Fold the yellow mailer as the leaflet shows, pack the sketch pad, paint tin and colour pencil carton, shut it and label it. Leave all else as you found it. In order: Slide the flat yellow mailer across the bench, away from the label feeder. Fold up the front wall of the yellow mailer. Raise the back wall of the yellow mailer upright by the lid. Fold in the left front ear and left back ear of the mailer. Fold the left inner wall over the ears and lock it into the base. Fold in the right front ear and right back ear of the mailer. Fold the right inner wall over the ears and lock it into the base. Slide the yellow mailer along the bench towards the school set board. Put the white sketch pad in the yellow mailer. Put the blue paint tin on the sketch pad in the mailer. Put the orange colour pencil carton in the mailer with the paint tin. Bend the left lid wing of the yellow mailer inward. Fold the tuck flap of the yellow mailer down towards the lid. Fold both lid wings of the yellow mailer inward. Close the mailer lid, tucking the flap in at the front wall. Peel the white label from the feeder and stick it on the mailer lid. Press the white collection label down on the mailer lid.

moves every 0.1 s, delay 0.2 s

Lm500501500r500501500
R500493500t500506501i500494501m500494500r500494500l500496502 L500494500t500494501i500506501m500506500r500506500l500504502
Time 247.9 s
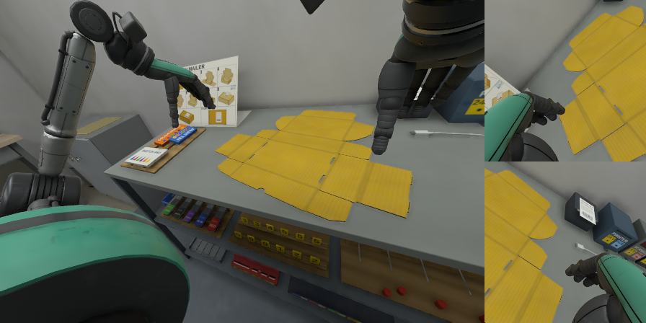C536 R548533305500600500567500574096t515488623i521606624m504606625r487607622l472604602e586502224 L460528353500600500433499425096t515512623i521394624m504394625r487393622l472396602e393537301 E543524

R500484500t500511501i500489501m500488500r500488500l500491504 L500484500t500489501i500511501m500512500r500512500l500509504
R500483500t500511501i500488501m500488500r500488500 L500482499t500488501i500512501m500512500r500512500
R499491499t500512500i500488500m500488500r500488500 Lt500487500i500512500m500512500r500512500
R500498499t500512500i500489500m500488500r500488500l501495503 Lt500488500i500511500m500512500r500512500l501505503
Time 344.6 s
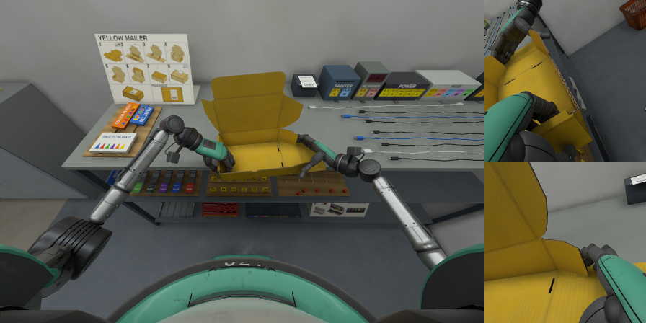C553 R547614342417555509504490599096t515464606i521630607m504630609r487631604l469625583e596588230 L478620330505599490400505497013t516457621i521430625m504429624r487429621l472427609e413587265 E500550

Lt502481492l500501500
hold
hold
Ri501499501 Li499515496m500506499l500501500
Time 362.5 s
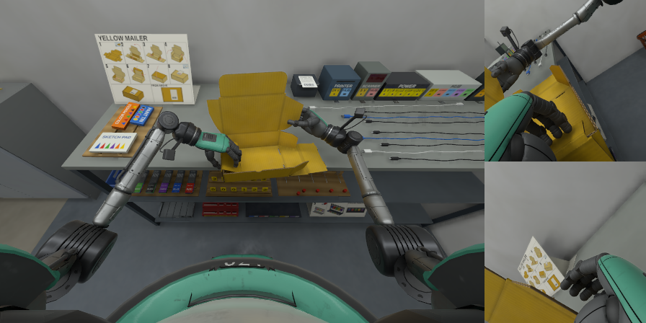C553 R539588368401485496495506600055t515512624i520582626m504581625r487583622l473584609e577590262 L486610330526596492404526498042t515482625i521426625m504424625r487429622l472429610e416589264 E500550

hold
hold
hold
R500499499
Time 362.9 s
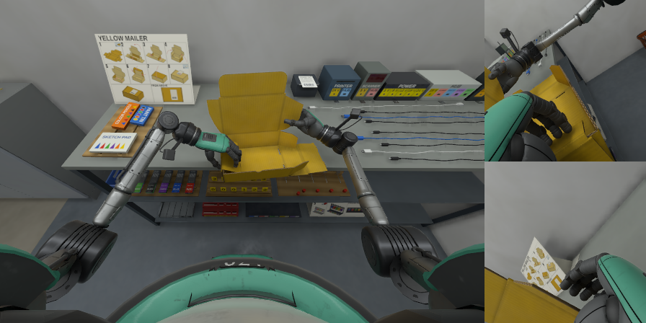C553 R538587368402483496495507600055t515512624i520582626m504582625r487583622l473584609e576591262 L486610330527596492404526498042t515482625i521426625m504424625r487429622l472429610e416589264 E500550

R501499498
hold
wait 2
R496499500t500504500i501496500m500496500r500496500l500496500
R492499501t500505500i501495500m500495500r500495500l500494500
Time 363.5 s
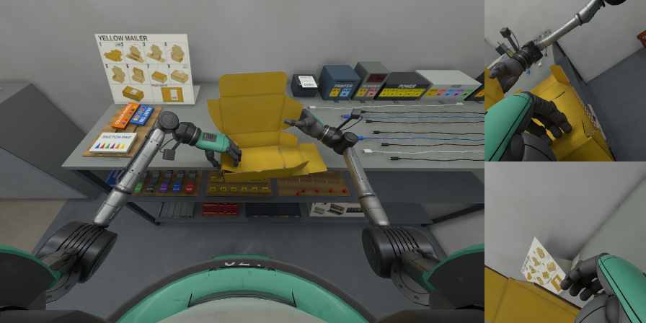C553 R538587368402483496495507600055t515512624i520582626m504582625r487583622l473584609e576591262 L486610330527596492404526498042t515482625i521426625m504424625r487429622l472429610e416589264 E500550

R490500501500499500500t500505500i500495500m500495500r500495500
R491500501t500504500i500495500m500495500r500495500l500495500
R491500500t500504500i500495500m500495500r500495500l500495500
R491499500t500504500i500494500m500495500r500495500l500495500
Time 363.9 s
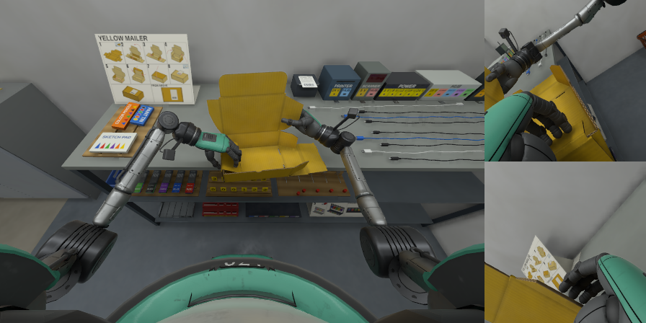C553 R535587368402483496494507600045t515516624i521576626m504576625r487577622l473579609e575591262 L486610330527596492404526498042t515482625i521426625m504424625r487429622l472429610e416589264 E500550

R494499500t500504500i500494500m500495500r500495500l500495500
Rt500504500i500494500m500495500r500495500l500495500
R500500500t500504500i500494500m500495500r500495500l500495500
Rt500504500i500494500m500495500r500495500l500495500
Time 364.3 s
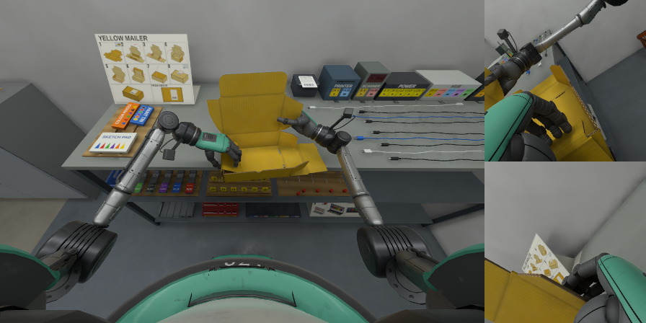C553 R532587368402483496494507600033t515521624i521569626m504570625r487571622l473572609e574591262 L486610330527596492404526498042t515482625i521426625m504424625r487429622l472429610e416589264 E500550

Rt500504500i500494500m500495500r500495500l500495500
Rt500505500i500494500m500495500r500495500l500495500
Rt500505500i500494500m500495500r500495500l500495500
Rt499505500i500494500m500495500r500495500l500496500
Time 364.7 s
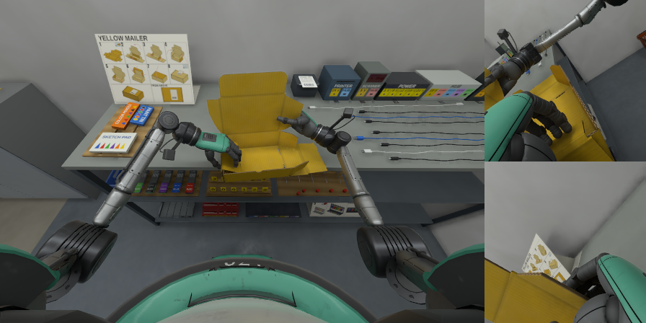C553 R532587368402483496494507600022t515526624i521562626m504563625r488564622l473566609e574591262 L486610330527596492404526498042t515482625i521426625m504424625r487429622l472429610e416589264 E500550

Rt499505500i500499499m500495500r500494500l500496500
Rt500505500m500495500r500494500l499496500
Rt500499500m500495500r500494500l499496500
Rt501510497i499492498m500498498r500497499l500494500
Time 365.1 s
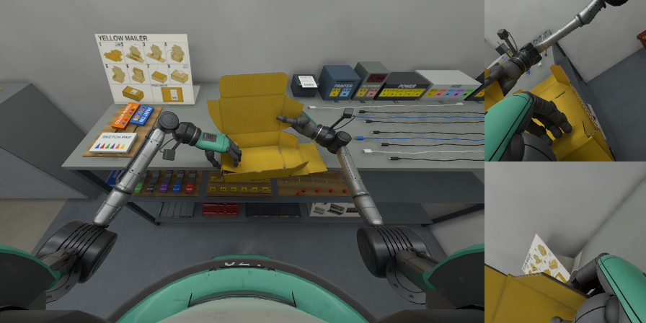C553 R532587368402483496494507600011t515532625i521558626m504558626r487558622l473560609e574591262 L486610330526596492404526498042t515482625i521426625m504424625r487429622l472429610e416589264 E500550

R502500497500501500500t502521492i499486496m500496497r501496498
R504500494500503500500t503529487i499483494m501494496r501495498
R506500491500505500500t503522489l501498499
R507499491500505500500t503522490i499485494m501494498r500496498l501497499
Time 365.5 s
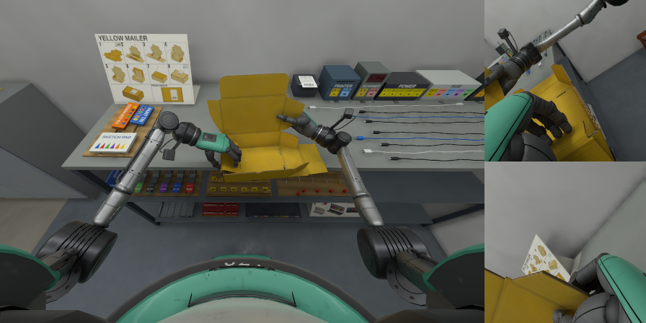C554 R533587368401483497496507600000t516540622i521553624m504554624r488555621l472555609e574592261 L486610330527596492404526498042t515483625i521426625m504424625r487429622l472429610e416589264 E500550

R507499491500505500500r500496498
R505499492500504500500l500499500
R503502495t502523489i496486493l500499500 Lr500501500
R500505497500501501500
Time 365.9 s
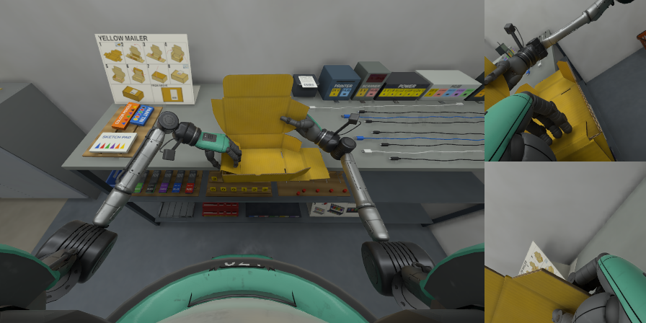C553 R535587365401483504503506600000t517540623i524552625m505553624r487553621l473553609e575594255 L486610330527596492404526498042t515483625i521426625m504424625r487428622l472429610e416589264 E500550

R499507499
R498507498499500500500
R498507495
R497507492e505501492
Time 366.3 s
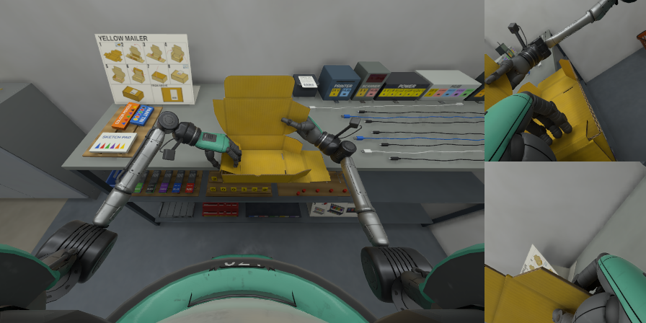C553 R536588364402482506505506600000t517540622i517552624m505553624r487553621l473553609e574595253 L486610330526596492404526498042t515483625i521426625m504424625r487428622l472429610e416589264 E500550

R497507491498499499500
R497507490
R497507490497499499500t500523489i502485493r501497499l499497499
R497507490
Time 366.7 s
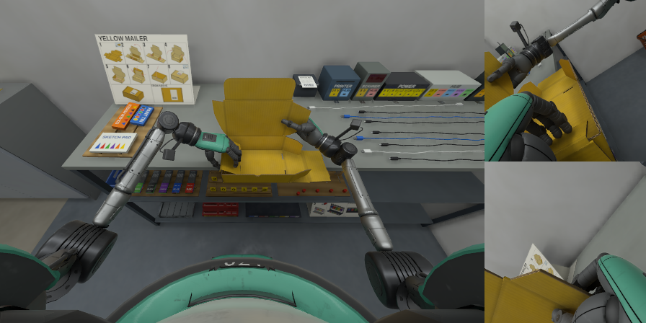C553 R535588362402482506505506600000t517540622i517552624m505553624r487554621l473555609e576595251 L486610330526596492404526498043t515483625i521426625m504424625r487428622l472429610e416589264 E500550

hold
hold
hold
L499498496501491503500t500499499
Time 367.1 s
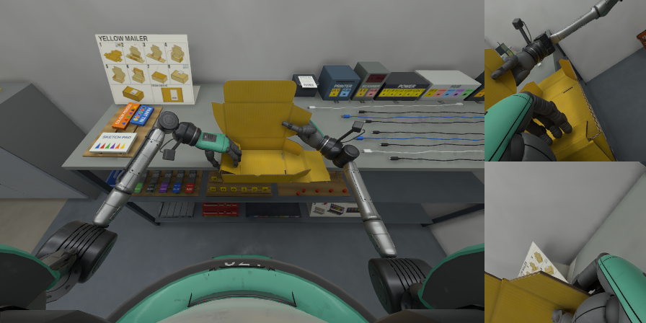C553 R535588359402483506505506600000t517540623i517552624m505553624r488554622l473555610e576596248 L486610330526596492404526498043t515483625i521426625m504424625r487428622l472429610e416589264 E500550

L499496492502482505500t500502499i500496500m500497500r500496500l500495501
L500496490503478505500t500508500i500489500m500490500r500493501l501489501
Rt499523489i502484492l498496499 L502497491504478502500t500513500i500485500m500487500r501487500l500482499
L503498492504478501500i500488500m500489500r501488500l501487498
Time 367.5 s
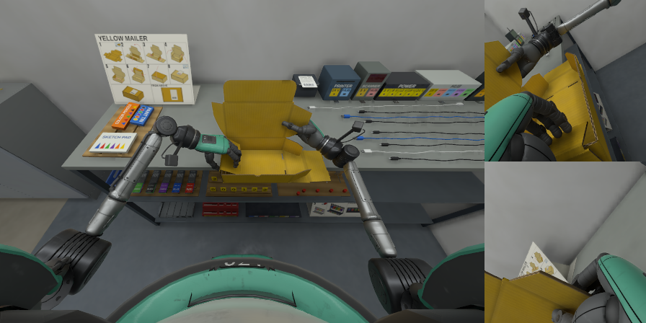C553 R535588359402483506505506600000t517540623i517552624m505553624r488554621l473555610e576596248 L485609328523597497404522483046t515484624i521424625m504422625r487425622l472425610e414590260 E500550

R497507499i500486493 L504499493504478500500r500488499
Rt497523489i497490495m499495497 L504499494503479500500m500498500r500492499l500497499
L505500494501480500500r500497499
Ri500486493l498496499 L505500494500481500500t501500500e514509479
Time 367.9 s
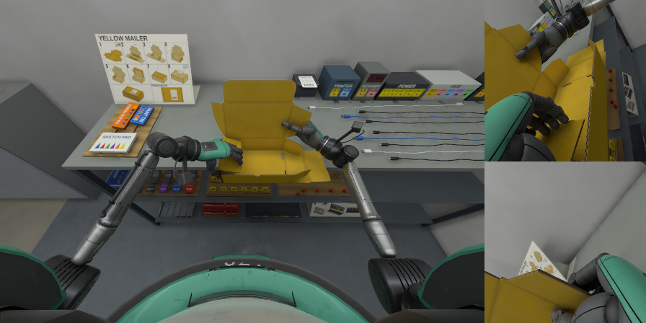C553 R535588359402483506505507600000t518539623i520551624m505553624r488554621l473554610e576596247 L486609326520597510413522456071t514496624i521410626m504410625r488410622l473410609e411593248 E500550

Ri498487495 L506500495500482500500e517510480
Rt497522490i500486494m501495498 L507500497500483500500
Ri502484492 L507500498500485500500t502498501
R499506499498500500500i499486494l498496499 L505500499500490500500
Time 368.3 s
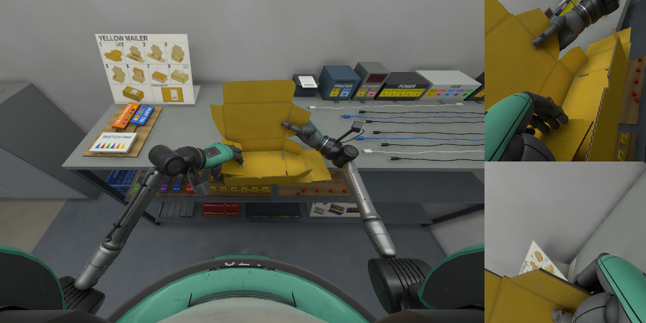C553 R535588359402483505504507600000t517540622i519552625m504553624r488554621l473554610e577596248 L488608324517597515428523435074t514498624i521410626m504409625r488409621l472408608e416596239 E500550

Rt496523489i497490495 Lt503496501
Lt503497501r500502500l500501500
Ri499487493 Lt502493501i500502500m500502500r500506500l500505501
Lt501488501i500505500m500503500
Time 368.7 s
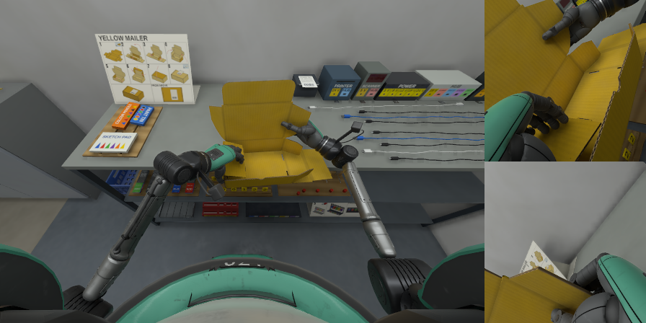C553 R535588359402482506504507600000t518539623i521552625m504553624r488553621l473554610e576596247 L489608323515597517436523426075t514500624i521410626m504409625r488409621l472408608e421598235 E500550

L502500501t502479500i500509500m500505500
R500506499t495522490 L503500503499500501500t503468498i500513500m500507500
L505500505t504467496i500512499m500506499r500504500
L505500505t505466494i500513498m500509498r500505500l500501500
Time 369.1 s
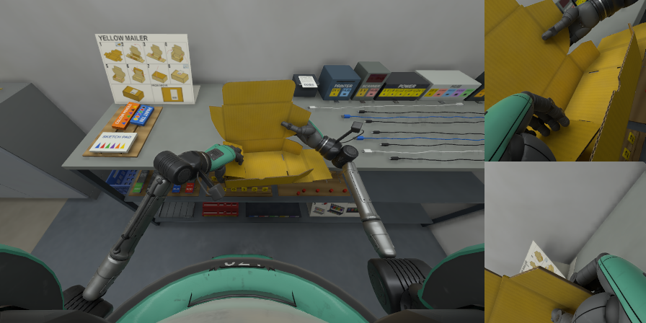C553 R535588359402482506505507600000t518540623i520552624m504553624r488553621l473554610e576596248 L489608323515597517436523427065t512495625i521417626m504413625r488413621l472413609e421598235 E500550

L505499505499500500500t505467492i500512497m500512498l500507500
L505499505499500500500t505470493i500509498m500511499l500512500
L506499506499501500500t505478496i500502500m500506500r499503500
L506499506499501500500t506486498i500496502m500501501l501500500
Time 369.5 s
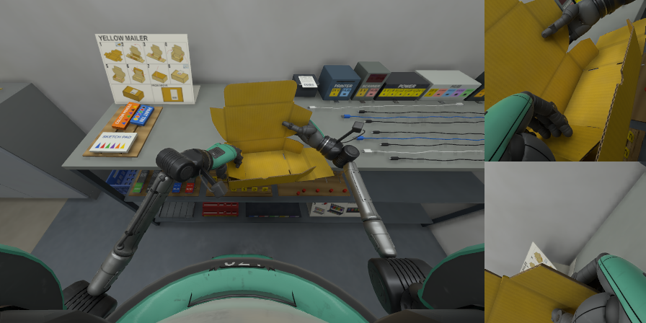C553 R536588359402483506505506600000t517540622i520552624m504553624r488554621l473555610e577596248 L490608324513598516436520426038t511482624i521434623m504424624r488418621l472418609e422599237 E500550

L506499506t506490499i500493502m500497501l501500500
Rt494521490i499486494r500497499l499494498 L505500504500500500500t505491499i500493501m500496501
L504500503t505492500i500494501l499500500
Lt504492500
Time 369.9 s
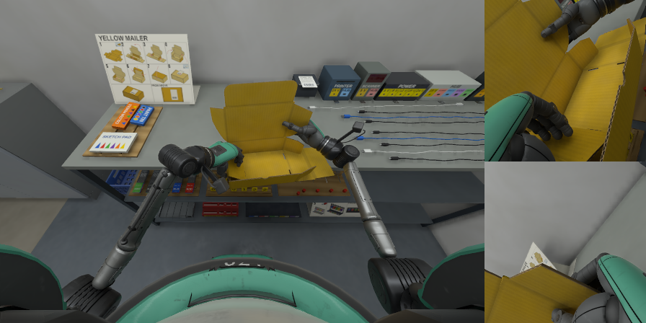C553 R536588359402483506505506600000t517540622i520552624m504553624r488554621l473555610e577596248 L491608325513598514435519426045t511488624i521430625m504425625r487420621l473422609e423599239 E500550

Ri501484492 Lt504492500i500497500
Lt504490500i500499500
Rt494521490i500485493 Lt504487500i500501500m500501500
Ri498489495 L505501498499499500500t504482499i500504500m500502500r500501500
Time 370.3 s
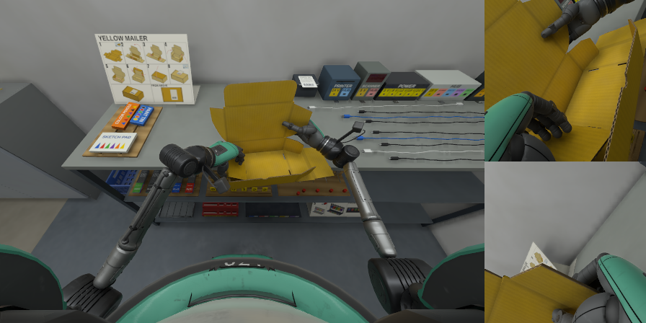C553 R536588359402482506505506600000t517540622i521551624m504553624r488554622l472555610e576596248 L491608325512598515436519426052t512491624i521425625m504424625r487420621l472422609e423599240 E500550

Ri497491496 L514503488497493502500t504479498i500505499m500503500r500502500l500501500
L522505480494488504500
Ri498488495m500496498 L519506485493491505500t505481498
L511507495492496505500t506486499i500498500m500499500r500501500e509500512
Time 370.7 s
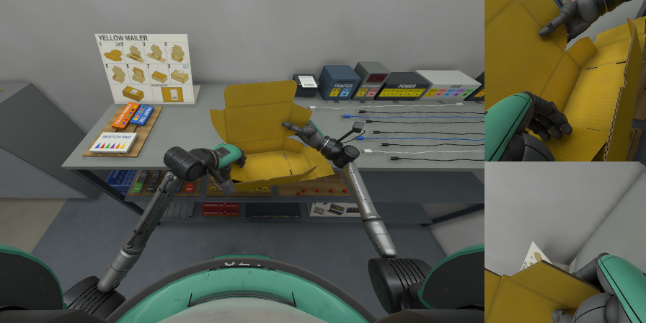C553 R536588359402483506505507600000t516540622i522552625m504553624r488554621l473555610e577596248 L494608322510599513440516422047t510490624i521429625m504426625r487420621l472422609e425599239 E500550

L504509502492500504500t506489500i500496501m500498500e500498520
L502510503492500504500t507492500i500496501e499497520
L502512503492500505500t507493500i500497500m500498500
L501512502492500505500i500498500r500500501
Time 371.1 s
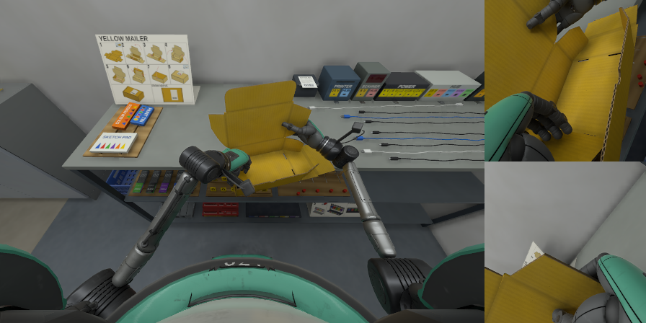C553 R536588359402482506505507600000t516540622i523552625m504553624r488553621l473555610e576596248 L496610319502600504444505417048t508489624i521427625m504425625r488420621l472422609e430600242 E500550

L499513501492500505500e502498513
L498514501491500504500t507487500i500502500m500501500r500501500l499501500e498497514
L497515501491499504500t507483500i500504500m500502500r499501500e497496514
L496515502491499504500t507482499e497496512
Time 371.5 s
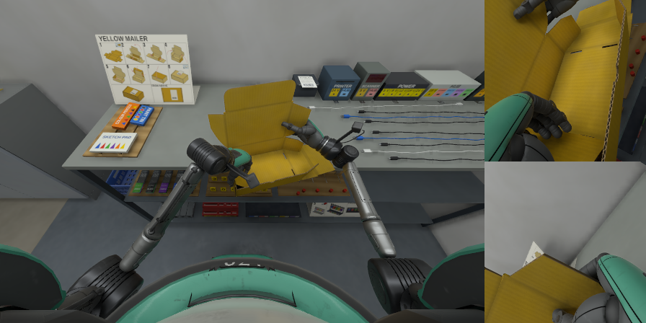C553 R535588359402482506504506600000t516540622i524552625m504553624r488553621l473555610e576596248 L496612320495600496443494418051t508491623i521425625m504424625r488417622l474421609e431599248 E500550

L496514501t507485500i500501500m500501500r499501500
Lt506488500i500498500r499501500l498502501
Lt506488500
Rt494520491i496487494l499494498
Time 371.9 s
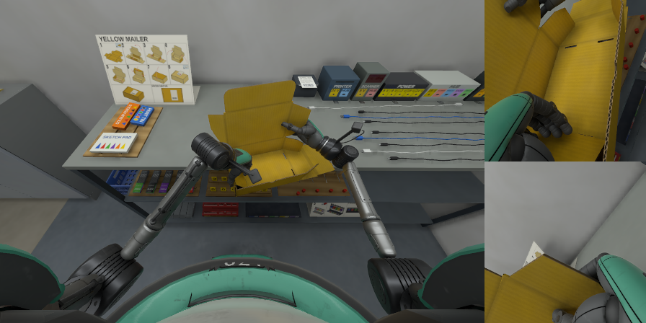C553 R535588359402482506504506600000t516540622i524552625m504553624r488553621l473555610e576596248 L496613320492599491443489419049t509490624i521428625m505423625r489415621l475419608e429598254 E500550

Ll497501500
Ri497486493 L497507501497498501500
Rt495520491i499484492 L499499500499499501500
L498495503500502500500r499501500l498502501
L494496509500506500500t507487500i500501500m499503500l498503501
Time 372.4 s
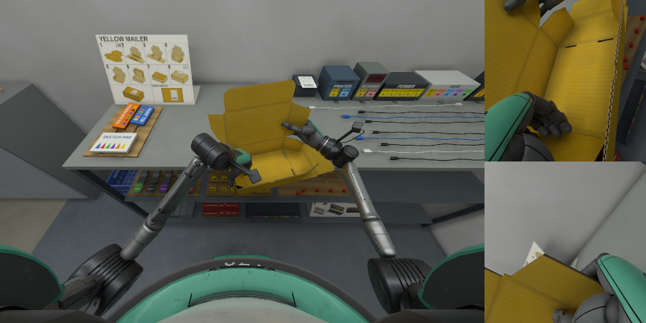C553 R535588359402482506505506600000t516540622i519552625m504553624r488553621l473555610e576596248 L496613320492599491443489419050t509490624i521426625m505423625r489414621l475418609e429598253 E500550

Ri496488494m500497498 L489497514499509500500t504486499m499504499r500502500l499502500
L488499516499510500500t502485499i500502500l499500500
L488499517499510500500t501485499
Ri498486493 L488499517500510500500t501487499r500501500l500501500
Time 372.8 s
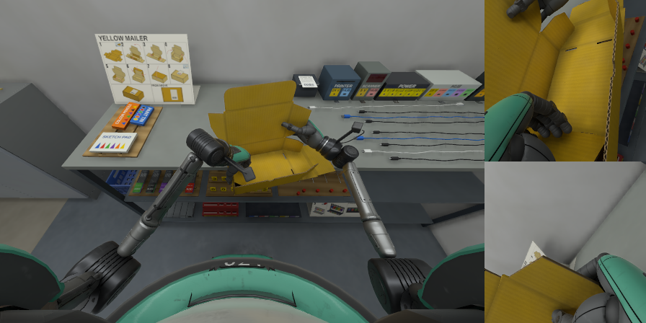C553 R535588359402482506504507600000t516539623i524551625m504552624r488553621l474555610e576596248 L494611321492599493437489423049t512489624i521427625m504423625r488415621l474420609e428597255 E500550

L488498518500510501500t500489499i500499500m500503500l501501500
L489498517500510501500t501491499i500498500m500501500
L491498513500507500500t501494500i500497500l498500500
L495500507499504500500t502498500
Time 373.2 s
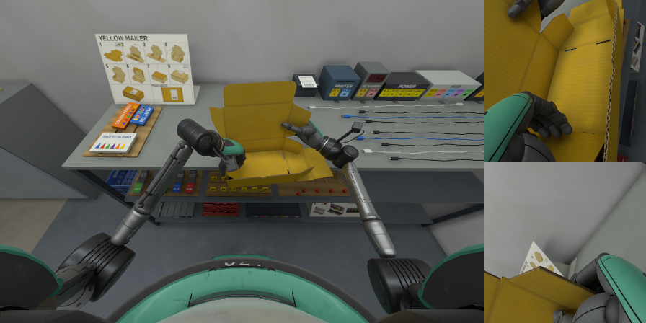C553 R535588359402482506505507600000t515539623i520551624m504553624r488554622l473555610e576596248 L489611328491599494427489433046t511487624i521428625m504423625r488416621l474420609e424594259 E500550

Lt504500500i500498500
Lm499500500l500501500
Lt502501500i500498500
L500501500501500500500m500499500
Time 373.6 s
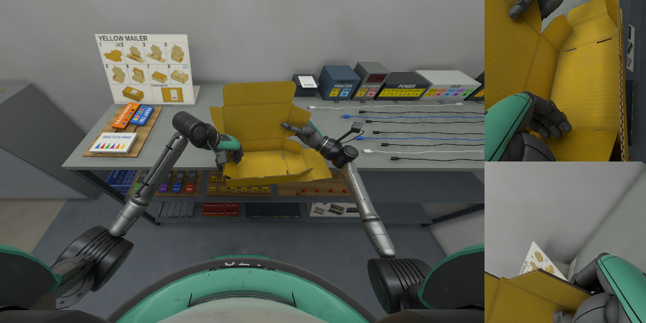C553 R535588359402482506504507600000t515539623i520551624m504553624r488554622l473554610e576596248 L487610331491599494422489438044t513483624i521425625m504423625r488417621l472420609e423593262 E500550

R498508499 L499500499502500498500t501505501i500494501m500495501r500497501l500496500
R498510499 L499498499503501496500t501512501i500488501m500488501r500492501l500491500
Rt496521491i499486493l498494498 L499497498503501494500t501515500i500484500m500488501r500489500l500485498
L499497498504501494500m500488499r499491499
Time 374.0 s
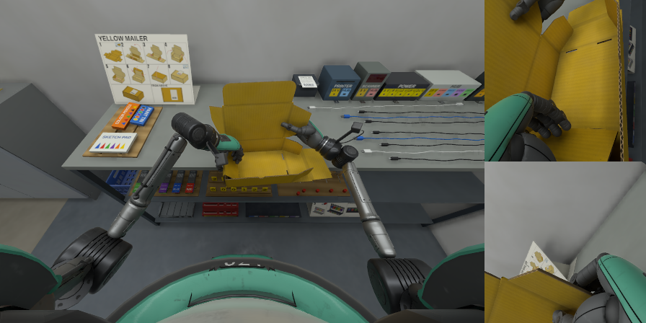C553 R535588359402482506504507600000t515539623i520551624m504553624r488554622l473554610e576596247 L487610331492600496422491438052t514487624i521420626m504420626r488415622l473418609e423593261 E500550

Rt503525488i501487494m501495497r500496498l500497499 L499498499504501494500m500490499r500496499
L499497499504502495500m500493499r500499500
L499497499503502495500m500496499
L499497499504501494500m500501500
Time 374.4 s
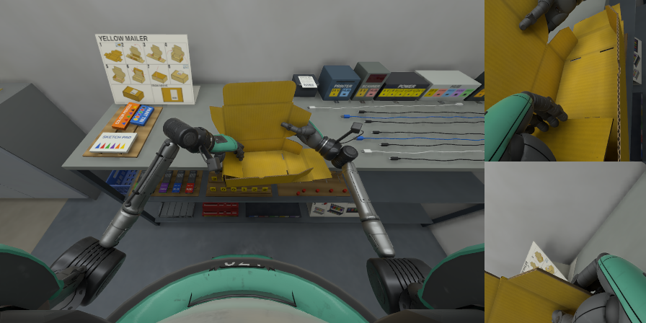C553 R535589359402482506504506600000t517539623i519551624m504552624r487553621l474554610e576596248 L487609330501600501420501439080t515500624i521406626m504404625r488405621l473405607e421594256 E500550

Rt500524489l496497499 L499498498504501494500m500503500
L499498498504502494500
L499497499504502495500m500502501
L499497498503501494500m500502501
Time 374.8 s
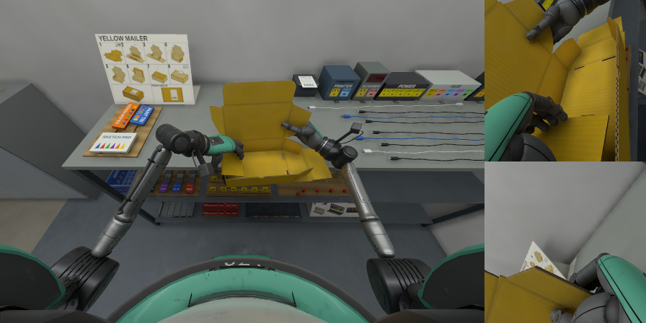C553 R535589359402482506505507600000t518539623i521551624m505553624r487553621l475555609e576596248 L487608329508599507420511441080t515501624i521406626m504404625r488405622l473405607e418595252 E500550

L499497498503501494500m500501500
L499498499503501495500
Rt499524489i498486493r501496498l498496499 L500499500503501497500
L500500500
